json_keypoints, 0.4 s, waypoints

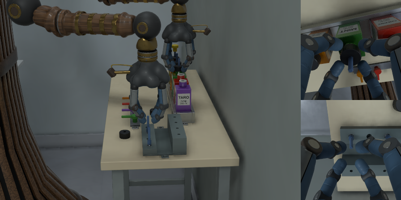R 500 -397 124, 0 0 -100, 71 70 0, 30, tips 0 -24 179, 25 0 179, 0 25 179, -25 0 179. L 637 42 159, -1 1 -100, 54 -84 -1, 44, tips 0 32 179, 32 0 179, 0 -32 179, -32 0 179. Base. Camera 458 -1734 656, 3 94 -34, 100 -4 -1
{"right": {"points": [499.8, -397.6, 244.5, 482.2, -414.9, 124.5, 517.5, -379.8, 124.5], "thumb": [0.0, -24.5, 179.2], "index": [24.7, -0.2, 178.9], "middle": [0.0, 24.9, 178.6], "ring": [-24.9, 0.0, 178.7]}, "left": {"points": [637.6, 41.4, 279.2, 654.0, 15.2, 159.0, 619.6, 69.1, 159.5], "thumb": [0.0, 31.6, 178.7], "index": [32.2, -0.4, 178.9], "middle": [0.1, -32.0, 178.9], "ring": [-31.9, -0.1, 179.1]}, "base": [0.0, 0.0, 0.000]}

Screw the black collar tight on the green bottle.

{"right": {"points": [499.7, -397.4, 244.6, 481.9, -414.9, 124.5, 517.5, -379.5, 124.6], "thumb": [0.0, -24.3, 179.1], "index": [25.8, -0.2, 178.8], "middle": [0.0, 25.9, 178.5], "ring": [-26.0, 0.0, 178.6]}, "left": {"points": [637.4, 41.0, 279.1, 651.1, 18.9, 158.8, 622.3, 64.6, 159.3], "thumb": [0.0, 26.6, 178.7], "index": [27.2, -0.4, 178.9], "middle": [0.1, -27.0, 178.9], "ring": [-25.9, -0.1, 179.2]}, "base": [0.5, -0.2, 0.000]}
